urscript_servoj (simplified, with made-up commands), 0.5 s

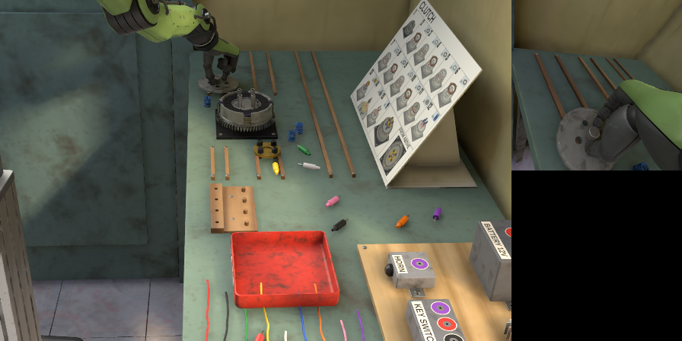R joints 20 23 48 -37 45, 557 -444 28, 10 4 -99, 71 -70 4, 13, tips 15 27 124, 16 65 125, 7 45 63, -11 43 56. Torso joints 918. Base. Camera -1152 -597 814, 85 3 -53, 5 -100 3
servoj([0.3555, 0.4100, 0.8461, -0.6389, 0.7794])
rq_move(221)
set_thumb([0.015, 0.027, 0.124])
set_index([0.016, 0.065, 0.125])
set_middle([0.007, 0.045, 0.063])
set_ring([-0.011, 0.043, 0.056])
set_torso([0.918])
set_base([0.000, 0.000, 0.0000])

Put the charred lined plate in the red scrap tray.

servoj([0.3248, 0.4223, 0.9455, -0.7119, 0.7919])
rq_move(220)
set_thumb([0.015, 0.026, 0.125])
set_index([0.015, 0.065, 0.125])
set_middle([0.006, 0.043, 0.071])
set_ring([-0.010, 0.042, 0.061])
set_base([0.000, 0.000, 0.0002])
